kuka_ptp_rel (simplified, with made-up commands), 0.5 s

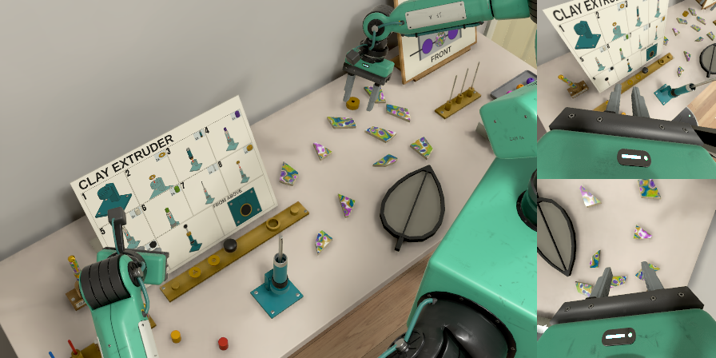R joints 99 68 -122 90 -67 62 -84, 558 -457 928, -2 31 -95, 100 8 1, 54. L joints 36 48 -25 109 -99 75 -24, 609 237 1058, 34 -62 -71, -87 -49 1, 20. Torso joints 706. Base. Camera 64 618 2044, 37 -51 -78, -81 -58 0

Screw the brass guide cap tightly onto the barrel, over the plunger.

R: PTP_REL {A1 -6.91, A2 -8.24, A3 -1.34, A4 -16.61, A5 -4.37, A6 -1.63, A7 -21.00}
L: PTP_REL {A1 -0.23, A2 0.01, A3 -0.02, A4 -0.09, A5 -0.06, A6 -0.20, A7 -0.22}
SET_torso({t1 2.0})
